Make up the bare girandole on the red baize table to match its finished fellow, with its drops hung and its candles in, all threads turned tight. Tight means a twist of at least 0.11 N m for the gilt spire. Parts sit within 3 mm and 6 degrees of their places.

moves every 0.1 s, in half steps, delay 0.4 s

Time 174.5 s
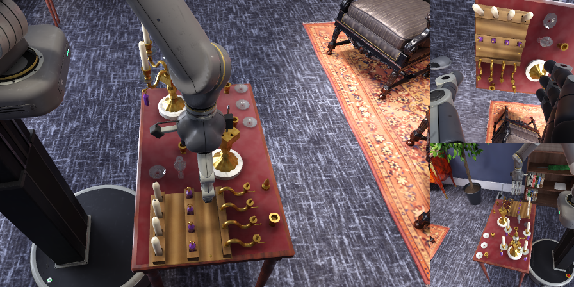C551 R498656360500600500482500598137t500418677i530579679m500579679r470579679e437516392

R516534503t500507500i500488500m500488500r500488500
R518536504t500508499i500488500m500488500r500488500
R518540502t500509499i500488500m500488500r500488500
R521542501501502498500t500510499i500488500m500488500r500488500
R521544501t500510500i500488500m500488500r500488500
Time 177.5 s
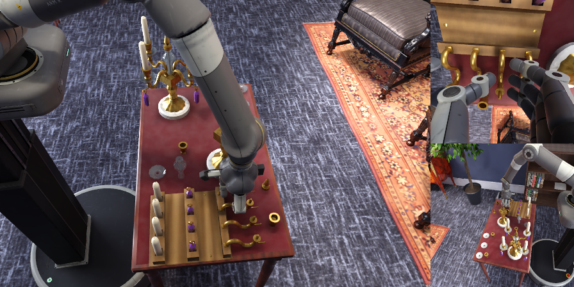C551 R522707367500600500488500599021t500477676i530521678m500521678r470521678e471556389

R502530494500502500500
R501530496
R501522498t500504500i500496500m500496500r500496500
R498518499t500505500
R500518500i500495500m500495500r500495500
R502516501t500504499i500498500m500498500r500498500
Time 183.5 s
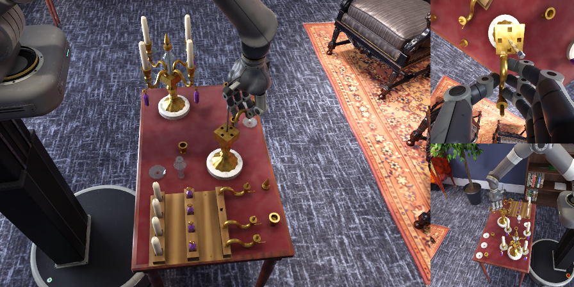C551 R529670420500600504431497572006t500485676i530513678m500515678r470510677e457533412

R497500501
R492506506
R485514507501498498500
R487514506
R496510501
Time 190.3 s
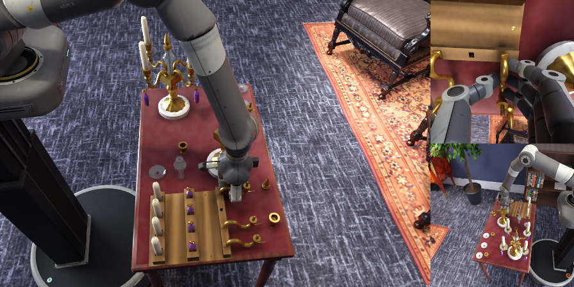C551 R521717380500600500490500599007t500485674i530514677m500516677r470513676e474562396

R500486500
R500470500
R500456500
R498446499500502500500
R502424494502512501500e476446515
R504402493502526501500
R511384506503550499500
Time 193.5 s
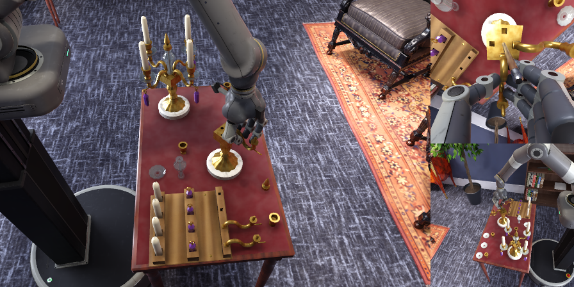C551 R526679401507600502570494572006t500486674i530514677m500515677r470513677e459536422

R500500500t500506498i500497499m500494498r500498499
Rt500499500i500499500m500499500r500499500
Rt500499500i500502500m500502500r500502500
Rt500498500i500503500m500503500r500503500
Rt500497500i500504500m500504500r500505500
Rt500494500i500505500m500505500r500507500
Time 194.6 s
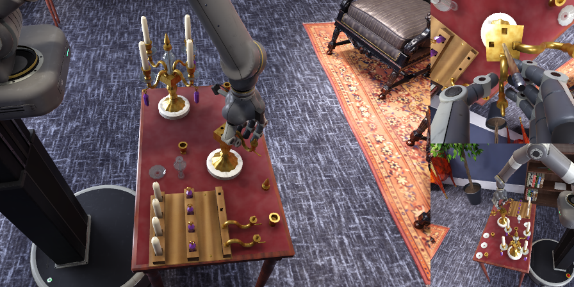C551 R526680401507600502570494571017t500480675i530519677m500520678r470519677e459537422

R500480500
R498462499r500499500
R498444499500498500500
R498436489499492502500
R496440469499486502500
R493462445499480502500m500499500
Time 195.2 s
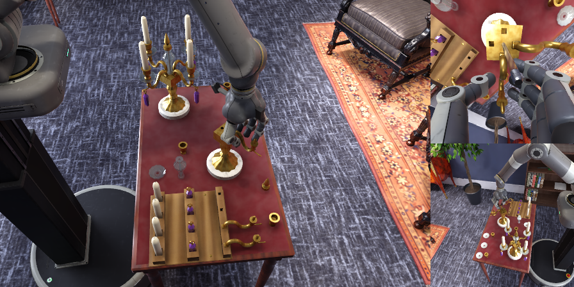C551 R526678401507600502570494572022t500476675i530522678m500522678r470522678e458535422

R491490421499474504500e505500455
R492524411499466504500e523520445
R494558407499458504500e538536433
R495582410499454504500
R496594418497452503500
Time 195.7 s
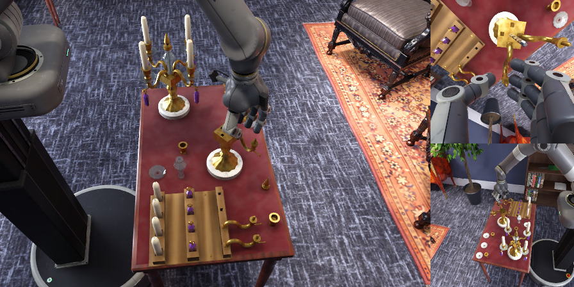C551 R525663395507600502562494578022t500476675i530522678m500522678r470521678e452527417

R496598425497454501500
R499600430497456501500
R500598432496460501500
R500592437496466499500
R500580456498476499500
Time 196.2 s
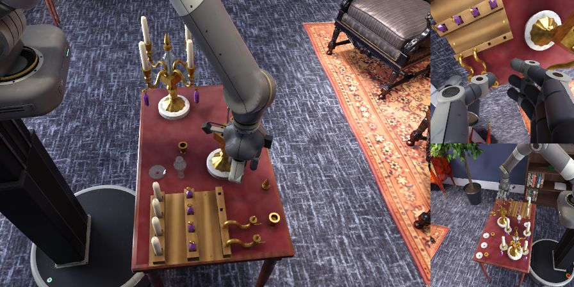C551 R524677372502600502531497595022t500476675i530522678m500521678r470521678e462538399

R501566479498488499500e517554481
R502550494499496497500e514538496
R501532503e509524499
R499518502e504512499
Re501504498
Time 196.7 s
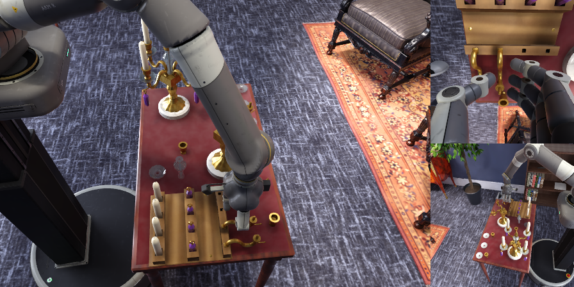C551 R523706353499600501491499600022t500476675i530522678m500521678r470521678e470559382

R500500500
hold
hold
R500508500t500504500i500495500m500496500r500495500
R500516500
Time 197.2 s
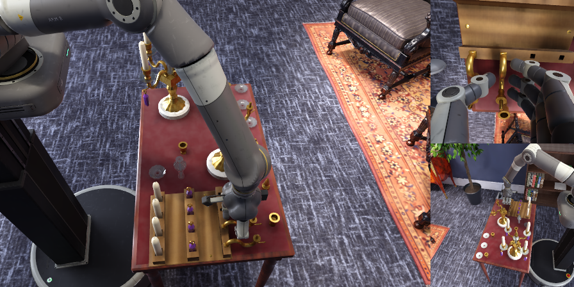C551 R524714352500600500490500599022t500476675i530522678m500521678r470521678e473565381

R500516500i500495500m500496500
R500508500t500501500i500499500m500499500r500499500
R499504502t500506498i500497499m500497499r500497499
Rt500501500i500499500m500499500r500499500
Rt500506498i500496499m500497499r500497499
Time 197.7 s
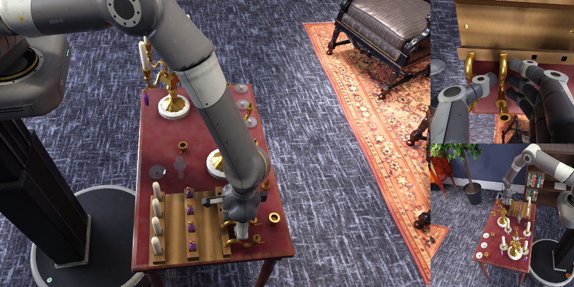C551 R524716352500600500490500599016t500479675i530518678m500518678r470518678e473567381

Rt500509496i500494498m500495498r500494498
Rt500514494i500492497m500492497r500492497
hold
Ri500493498m500492498
Rt500511496
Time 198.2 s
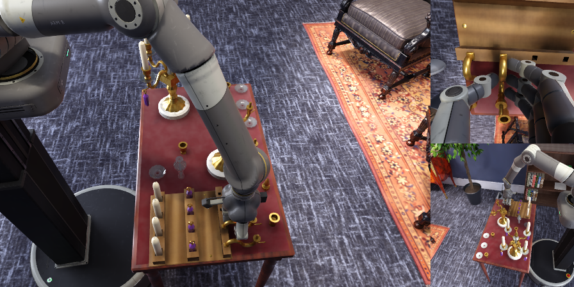C551 R524717352500600500490500599010t500483674i530515678m500516677r470515677e473568380

hold
Ri500493497m500491497
R501498498i500492497
R501486498t500510496i500493497m500492497r500496499
R500472500t500507498i500495499m500494498r500498500
R499458502
R497448503500508500500t500508497i500495498m500493498r500497499
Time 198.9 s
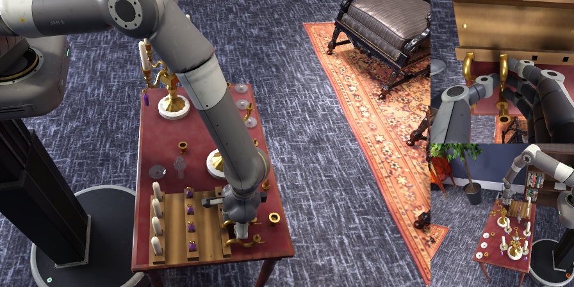C551 R524717352500600500490500599007t500485674i530513677m500515677r470512676e473568380

R490436516500536500500t500510495i500494497m500492497r500496498
R482428534500566500500t500512495i500493497m500491497r500495498
R475428549500586500500r500494498e485436575
R469436555502598501500t500513495m500490497e483442587
R466444556502602501500
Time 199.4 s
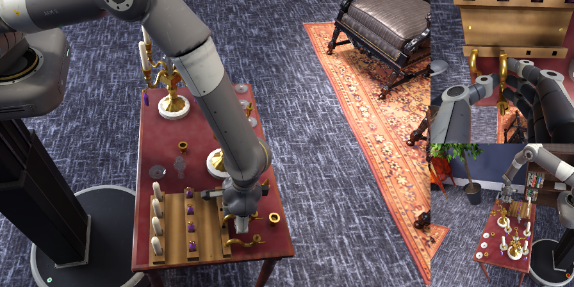C551 R523709353500600500492500600007t500485674i530513678m500515678r470512677e471561382

R467450554500600500500
R467456554500600500500
R467460554500600500500
R469462555500600500500e474480595
R470464555500602500500e472488600
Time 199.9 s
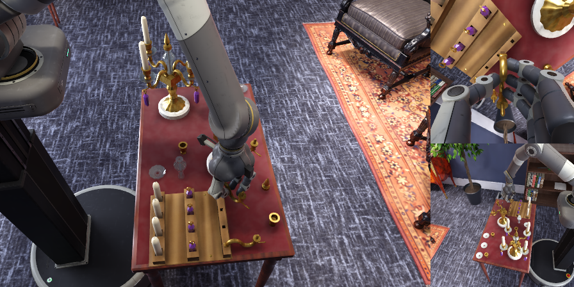C551 R515689366502600500575499567006t500485674i530513677m500515678r470512677e465544401

R470468555498600499500
R470470555497600501500
R472472558499600502500
R475474561499600502500e463516597
R479476562497598501500e462524599
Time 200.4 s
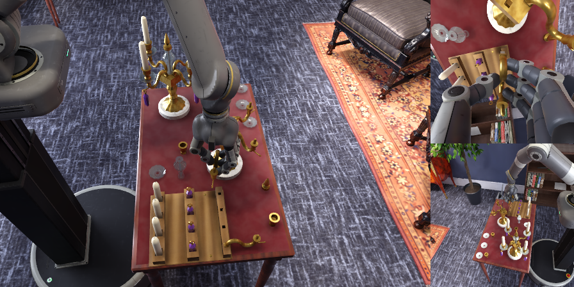C551 R506678382502600498597497475006t500485674i530513677m500515678r470512677e457536426

R482478566497596501500e460528592
R487482569499596502500e460534586
R494486572499596502500e461544582
R508492575499590502500
R520500572499582502500
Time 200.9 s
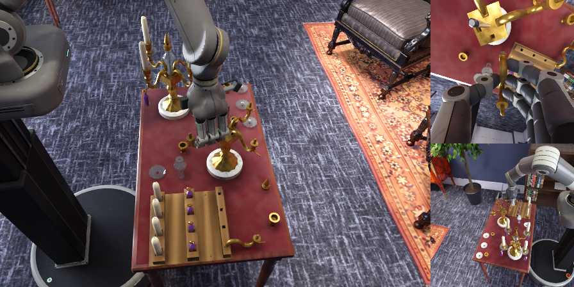C551 R499671396499600496544496410006t500485674i530513677m500515678r470512677e446538452

R529506557499570502500
R534508541502554501500
R530510529502538501500
R523508519500526500500
R514504509500514500500
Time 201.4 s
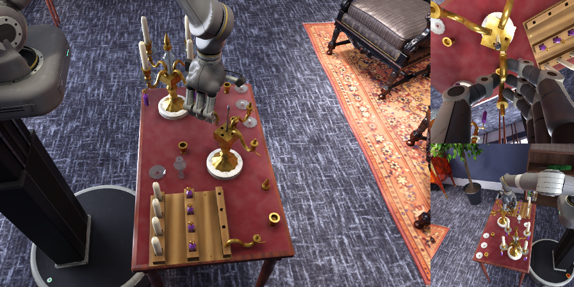C551 R500668418495600497453495412006t500485674i530513677m500515678r470512677e436550473

hold
R501500498m500489496
hold
hold
R496506492502500501500
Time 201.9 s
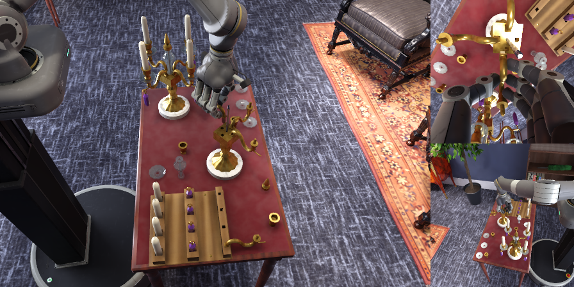C551 R506670425494600499430495429006t500485674i530513677m500515678r470512677e438559478

R493512485504502501500
R493514485
R496512492
R500510500
R502510501
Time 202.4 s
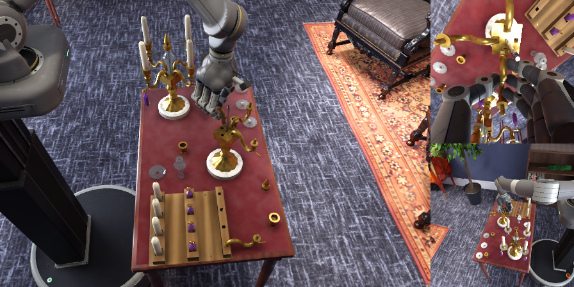C551 R506671423494600500430495429006t500485674i530513677m500515678r470512677e439559477

R500514500
R498516499
R500516500
R500516500e504518506
R500516500e502516507
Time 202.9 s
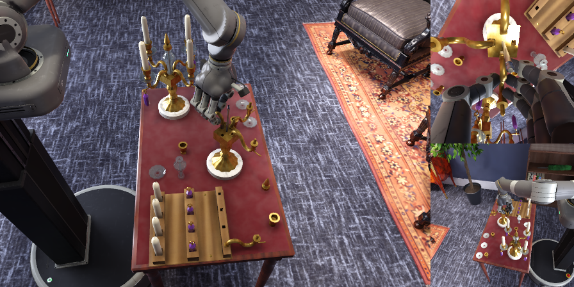C551 R505674422493600500430496429006t500485674i530513677m500515678r470512677e441560476

R500514500
hold
hold
hold
Rt500510496i500494498m500490496r500495498
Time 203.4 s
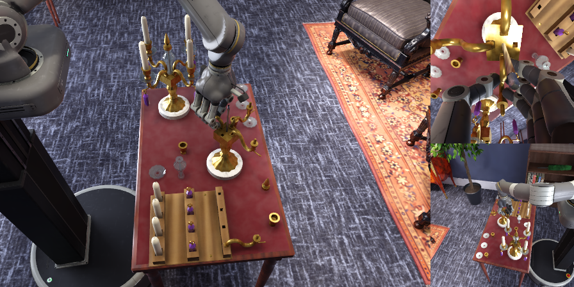C551 R505679422493600500430495429006t500485674i530513677m500515678r470512677e442564477

Rt500504498i500498499m500496498r500498499
Rt500499500i500501500m500501500r500501500
Rt500498500i500502500m500502500r500502500
Rt500497500i500503500m500503500r500503500
Rt500496500i500504500m500504500r500504500
Rt500493500i500507500m500506500r500509500
Rt500494501
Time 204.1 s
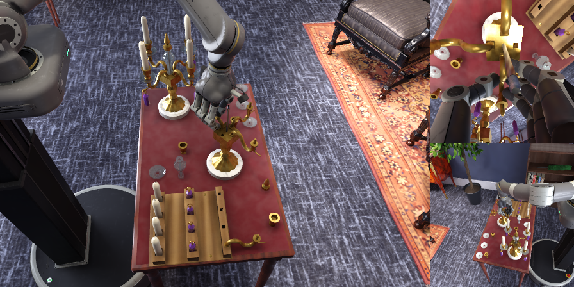C551 R505680422493600500430496429008t500484675i530514677m500515678r470512677e442564477

Rm500503500r500506501
hold
hold
R500488500
R500472500t500497500i500503500m500502500r500502500
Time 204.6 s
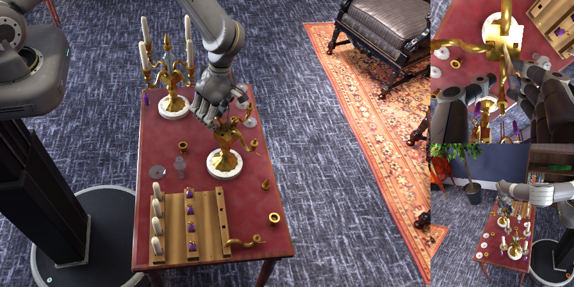C551 R505680422493600500430496429022t500477675i530521677m500522678r470521677e442564477

R497456497
R494446494m500502500
R476454477500504500500
R453474452500510500500
R439508426499522497500
R436540408499534497500e530520487
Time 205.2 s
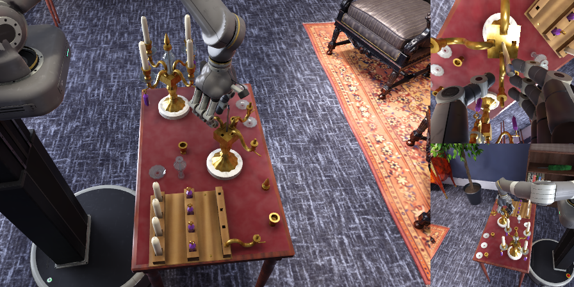C551 R505674422493600501430496429026t500474676i530524678m500524678r470524678e441560476

R451566401498544499500e559552476
R471582399499550497500e575570466
R482590399497550497500
R486588398495546496500
R490590418497538497500
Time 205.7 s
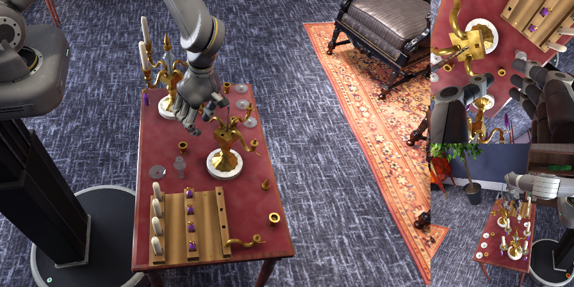C551 R494670409495600501421497438028t500473676i530525678m500525678r470525678e441556473

R493592447496530499500
R498582476496516499500
R499568496e511558493
R499550502e504542501
R501534503e499530502
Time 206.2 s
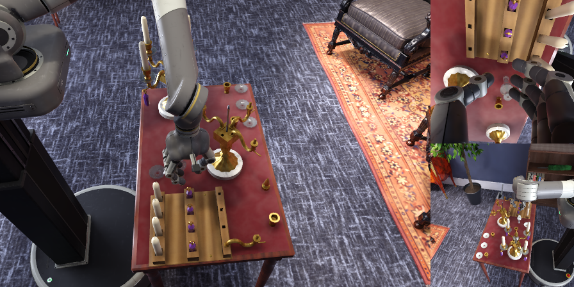C551 R488696380498600501402498482028t500473676i530525678m500525678r470525678e462577460

R500518500
hold
R502496501
R500500500500502500500
hold
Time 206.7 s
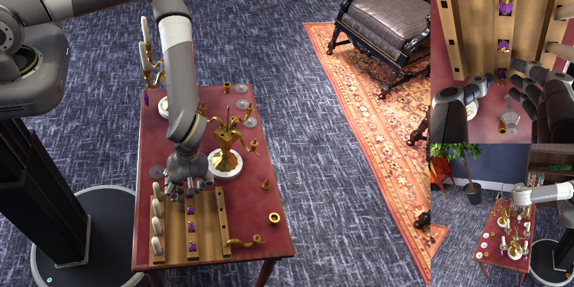C551 R487713377498600500401498489028t500473676i530525678m500525678r470525678e466592457

hold
R500508500t500502501i500499501m500497500r500497500
R500516500t500504501i500496501m500495500r500495500
R500514500t500504500i500496500r500496500
R500508500i500498499m500499499
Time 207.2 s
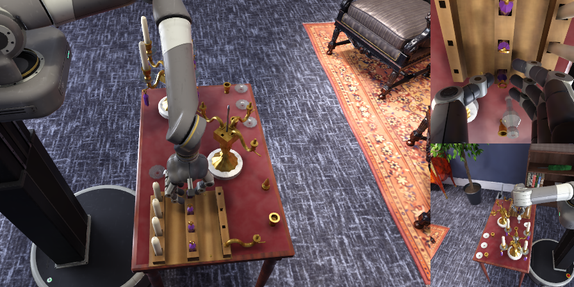C551 R487714376498600500401498490028t500473676i530525678m500525678r470525678e466592457

R500504500t500506498i500497499m500497499r500497499
Rt500501500i500499500m500499500r500499500
Rm500500501
Ri500496500r500496500
Rm500501500r500495500
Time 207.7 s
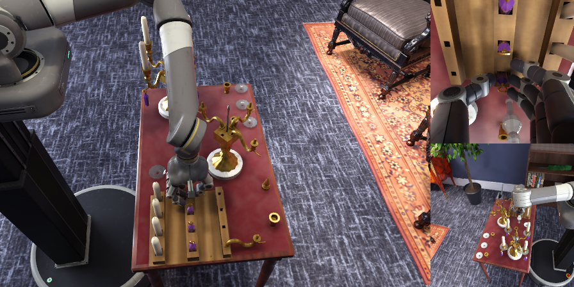C551 R487716376498600500401498490020t500477676i530521678m500520678r470521678e466594457

Ri500496500r500495500
Ri500500501m500499500r500499500
Rt500503499i500501500m500498500r500498499
Rt500506498i500499499m500496499r500497498
hold
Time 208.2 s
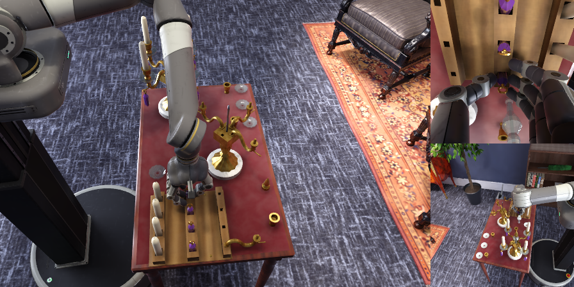C551 R487716376498600500401498490019t500478676i530518678m500521678r470518678e466594457

Rr500496498
Rm500496499
hold
hold
R502486501
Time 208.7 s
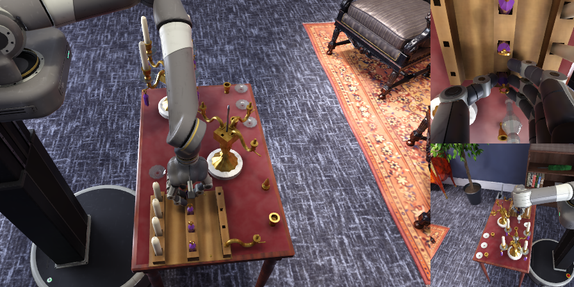C551 R487717376498600500401498490016t500481675i530516677m500520678r470518678e466594457

R502472501
R498462499
R500456500r500499500
R511448499
R526444498i500499500
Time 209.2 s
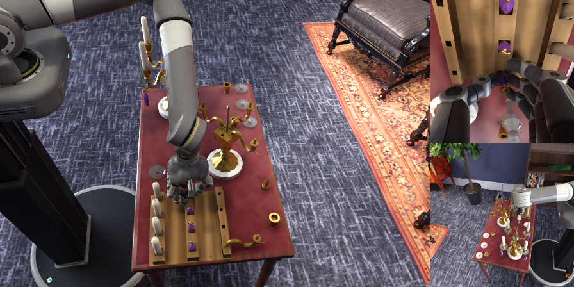C551 R488714377498600500401498490015t500481675i530516677m500520678r470515677e466594457

R557446494e501472492
R591450487500498500500e512490477
R612460481501486503500e521498463
R619470479501474503500m500495498
R622476483500458500500
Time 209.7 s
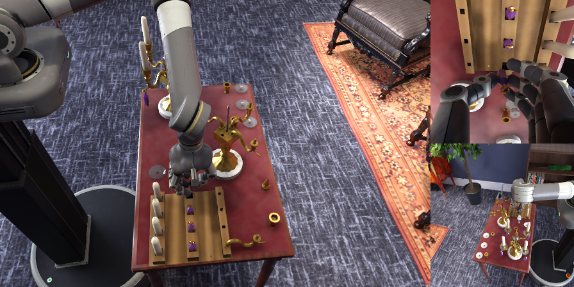C551 R492701377499600500401499490015t500481675i530516677m500520678r470514677e465583458

R622482491500442500500
R614488512500440500500
R602494529498446499500e513518473
R575498540499458497500e504516493
R548500546501470498500
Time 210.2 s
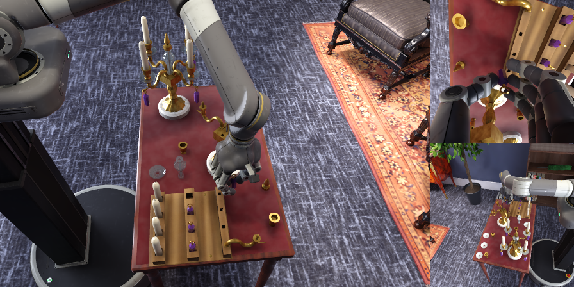C551 R523691372497600499406497465015t500481675i530515677m500519678r470514677e471582447

R525502538501482498500
R512502525501490498500
R506502515
R502500505
hold
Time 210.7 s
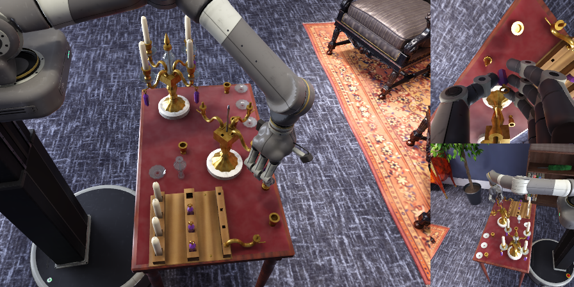C551 R545690381496600497428496430015t500481675i530515677m500519678r470514677e474586439

hold
R488502511495498502500
R476502521492496504500
R477500524
R484498516
R486500510
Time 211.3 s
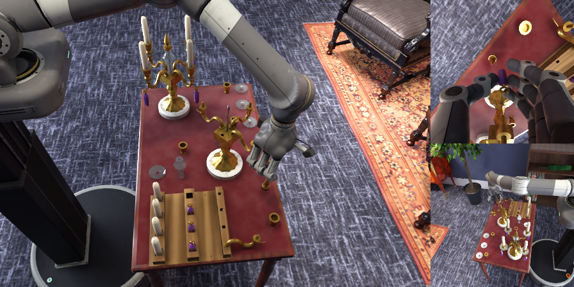C551 R546691384497600498430496428015t500481675i530515677m500519678r470514677e474586440

R488500511499500502500
R487500513
R490502511
R494504504
R498504499
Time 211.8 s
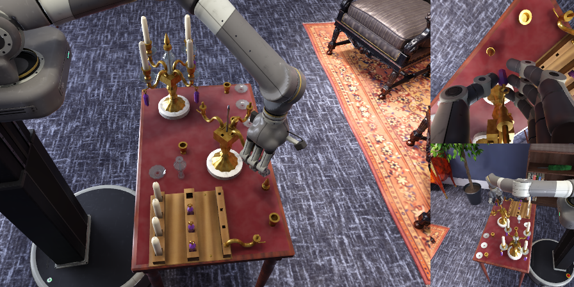C551 R541691388496600494432493427015t500481675i530515677m500519678r470514677e471584448

R500504500
hold
hold
hold
Rt500502500m500498499
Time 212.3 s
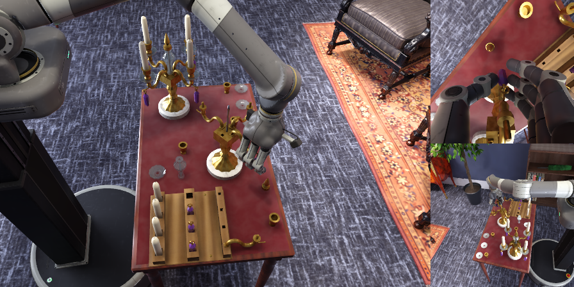C551 R538692390495600494432492427015t500481675i530515677m500519678r470514677e469584450

Rt500499500m500499500
Rt500498500i500502500m500501500r500502500
Rt500497500i500503500m500503500r500503500
Rt500496500i500505500m500504500r500505500
Rt500492500i500509501m500508500r500510501
Ri500509501m500505500r500510501
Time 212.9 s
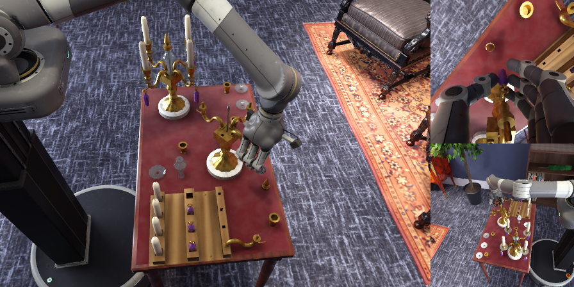C551 R539692391495600494432492427017t500480675i530515677m500520678r470514677e469584450

Rr500508501
hold
Ri500502500r500502500
R506498494t500499501
R517498482r500501500
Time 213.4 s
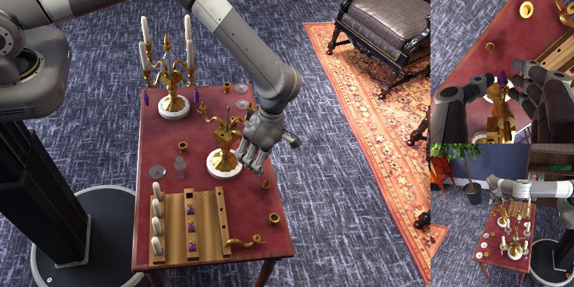C551 R539692391495600494432492427031t500473675i530524678m500527678r470524678e469584450

R529496470t500504500i500495500m500495500r500495500
R544494458500496500500t500505500i500496500r500495500
R545496448501474498500t500505500i500496500m500495500
R536498443503438499500t500503500i500499500m500499500r500499500
R523496440503414499500t500505498i500498499m500498499r500498499e514468435
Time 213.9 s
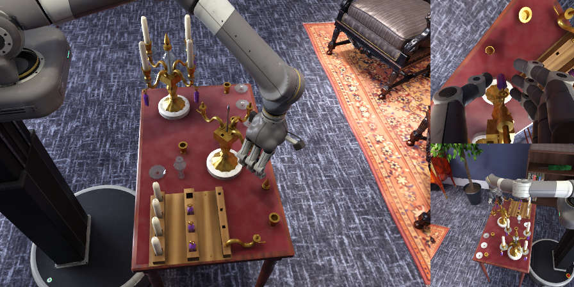C551 R541691388495600494432492427033t500471676i530527678m500527678r470527678e471585448

R509494442503406499500t500501500i500499500m500499500r500499500e507452437
R496496450503406499500
R485496457503408499500
R478494461501408498500
R472494465500408500500
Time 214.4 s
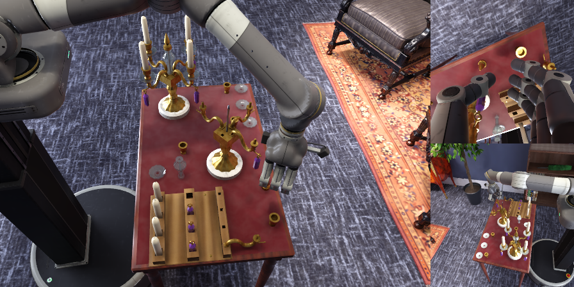C551 R551690373498600493476493403021t500477675i530522677m500522678r470522678e477584431

R466496469501406503500
R465498471501404503500
R465500471501402503500e486458447
R465502471501402503500e487466445
R465504471501402503500e487472440
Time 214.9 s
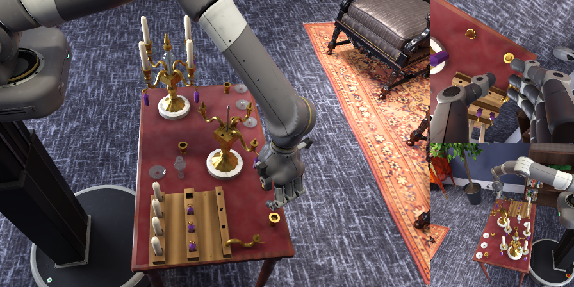C551 R547689363503600495553494415022t500476676i530522678m500521678r470521678e476570417

R467508467501400503500
R467510466499398502500
R470514464499398502500
R470520464499396504500
R472528463497396501500
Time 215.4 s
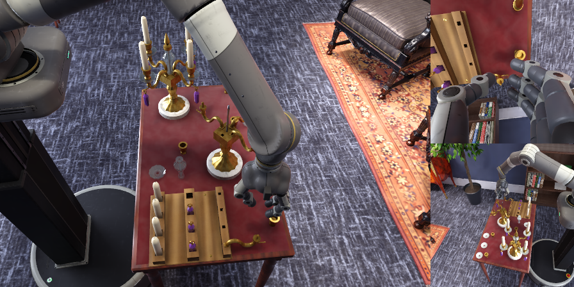C551 R536690354504600500600496504022t500476676i530522678m500521678r470521678e473559401

R476534464497398501500e488512443
R479540468497402501500e492522449
R485548476499412502500e495528454
R489554483500434500500
R494558492498462499500
